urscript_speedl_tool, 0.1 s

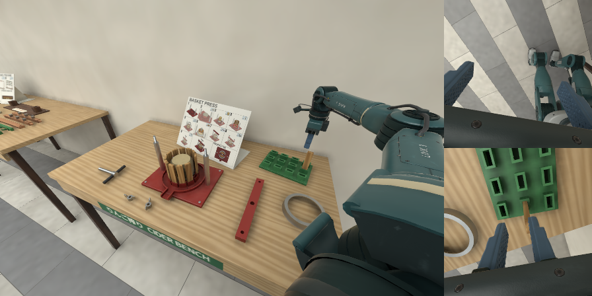R 374 376 591, -1 100 0, 54 1 84, 28. L -459 159 -3, 1 100 0, 89 -1 45, 110. Base. Head -35 34. Camera 551, 0 56 83, 100 0 0

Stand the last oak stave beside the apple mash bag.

speedl(in_tool([-0.041, 0.023, 0.079, 0.00, 0.00, 0.00]), a=5) # right
rq_move(190) # right
speedl(in_tool([0.000, 0.000, 0.000, 0.00, 0.00, 0.00]), a=5) # left
rq_move(0) # left
set_base([0.000, 0.000, 0.00])
set_head([0.00, 0.00])
